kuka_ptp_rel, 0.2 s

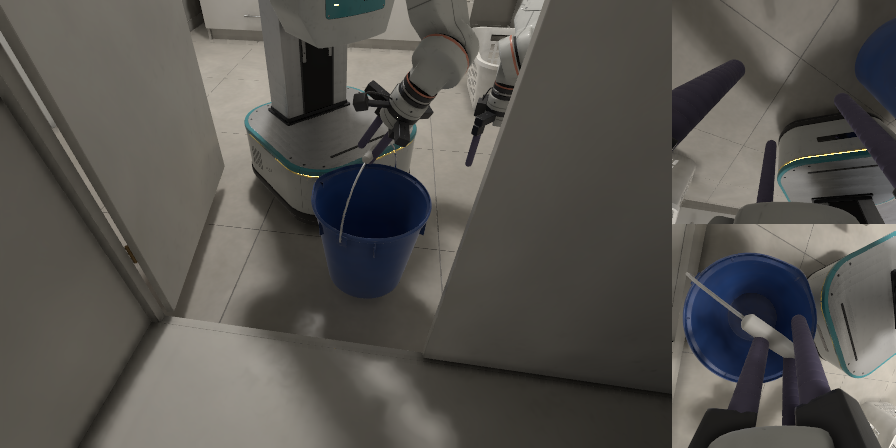R joints 137 -10 6 110 13 -62 97, 439 -199 442, -43 -19 -88, -81 -35 47, 31. L joints 112 29 40 112 82 56 -123, 512 133 346, 0 0 -100, 0 -100 0, 116. Torso joints 290. Camera 927 -647 862, -58 42 -69, 59 81 0

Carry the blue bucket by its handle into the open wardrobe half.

R: PTP_REL {A1 0.55, A2 1.17, A3 -0.48, A4 -0.04, A5 -1.41, A6 -0.59, A7 -0.95}
R: GRIP(20.8)
